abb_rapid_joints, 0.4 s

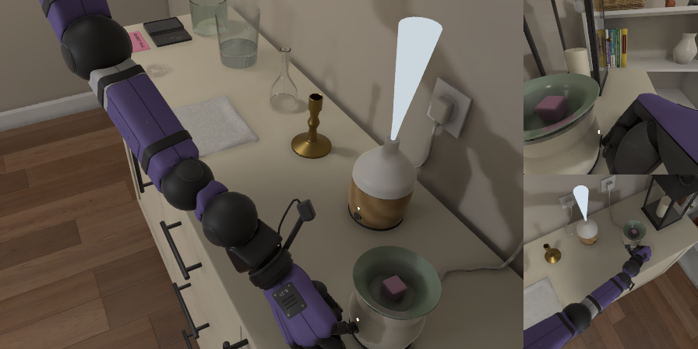R joints 77 31 41 -12 -20 49, 252 -647 41, 63 -14 -77, -21 -98 0, 0, tips 22 45 80, 18 50 119, 6 37 87, -9 31 78, -20 32 71. Torso joints 380. Camera -23 -915 670, 33 66 -67, 89 -45 1
MoveAbsJ [76.7,31.2,40.9,-12.5,-20.3,49.4], vmax, fine, tool0;
g_MoveTo 0.0;
Set_thumb [21.5,44.6,80.0];
Set_index [17.7,49.8,119.3];
Set_middle [6.5,37.0,86.9];
Set_ring [-8.9,31.2,78.3];
Set_little [-19.5,32.5,70.7];
Set_torso [380.3];

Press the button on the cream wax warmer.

MoveAbsJ [83.7,25.6,57.8,-18.8,-33.0,49.3], vmax, fine, tool0;
Set_thumb [21.7,44.7,79.7];
Set_index [17.9,49.8,118.9];
Set_middle [6.6,36.7,86.6];
Set_ring [-8.8,31.3,78.5];
Set_little [-19.3,32.5,70.6];
